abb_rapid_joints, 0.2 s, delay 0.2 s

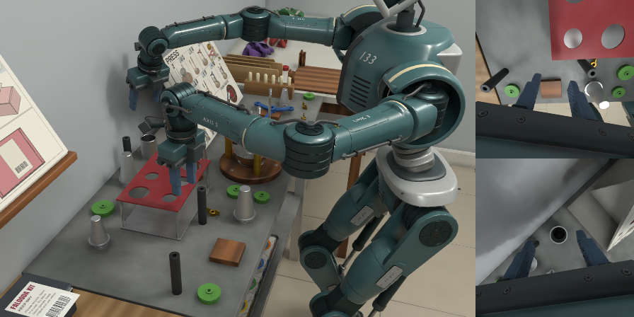R joints 95 12 -98 42 78 -86 81, 671 -195 186, 22 -26 -94, -77 -64 0, 67. L joints 92 36 -90 80 91 -91 10, 542 200 169, 0 0 -100, -57 -82 0, 44. Torso joints 386. Base. Camera 471 1160 828, -4 -85 -53, -100 5 1
T_ROB_R: MoveAbsJ [94.8,11.9,-97.6,42.4,78.4,-85.9,80.9], vmax, fine, tool0;
T_ROB_R: g_MoveTo 67.2;
T_ROB_L: MoveAbsJ [91.9,36.1,-90.2,80.2,91.5,-90.9,9.5], vmax, fine, tool0;
T_ROB_L: g_MoveTo 43.6;
Set_torso [386.1];
Set_base [0.0,0.0,0.0];

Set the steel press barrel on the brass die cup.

T_ROB_R: MoveAbsJ [87.4,11.6,-98.4,41.6,75.1,-79.3,82.9], vmax, fine, tool0;
T_ROB_L: MoveAbsJ [91.2,45.3,-89.7,75.3,90.6,-91.1,-4.6], vmax, fine, tool0;
Set_base [0.0,-0.1,0.0];
